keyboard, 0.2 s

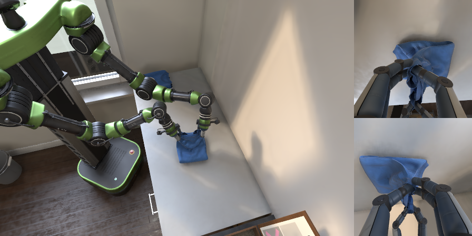R 16 1003 557, 35 91 21, -29 -11 95, 0, tips 0 -7 142, 12 6 144, -12 5 145. L 146 1003 570, -5 100 3, -1 3 -100, 0, tips 0 5 142, 12 -8 145, -12 -9 145. Base. Camera 1925, 0 83 56, 100 -1 0

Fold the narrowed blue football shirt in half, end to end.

R> w2 L> w2
